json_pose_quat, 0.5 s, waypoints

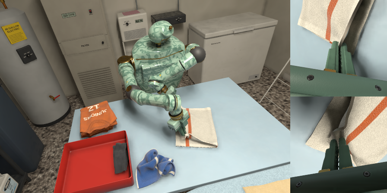R 695 -21 848, 8 23 -97, -53 83 15, 4. L 468 27 843, 37 57 -73, -20 -72 -66, 3. Base. Camera 1304 -243 1584, -80 7 -60, 18 98 -12
{"right": {"position": [0.695, -0.021, 0.848], "rotation": [0.071, -0.271, 0.955, 0.098], "gripper": 0.004}, "left": {"position": [0.468, 0.027, 0.843], "rotation": [0.336, -0.917, 0.160, -0.142], "gripper": 0.003}, "base": [0.000, 0.000, 0.000]}

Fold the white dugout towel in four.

{"right": {"position": [0.695, -0.021, 0.832], "rotation": [0.050, -0.254, 0.963, 0.073], "gripper": 0.000}, "left": {"position": [0.468, 0.025, 0.833], "rotation": [0.331, -0.919, 0.160, -0.142], "gripper": 0.005}, "base": [0.000, 0.001, 0.001]}
